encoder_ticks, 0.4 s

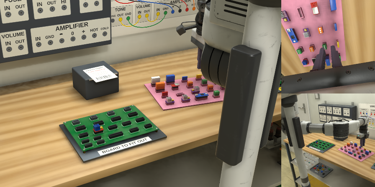R joints 91 92 -98 89 -87 82 -69, 625 -404 71, 0 1 -100, 92 -39 0, 16. Torso joints 612. Base. Camera -144 604 628, 64 -61 -47, -68 -73 2
3081,3097,937,3064,1056,2986,1263,16,612,0,0,2048

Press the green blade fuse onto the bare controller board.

3051,3075,935,2920,1048,2987,1168,16,616,0,0,2048
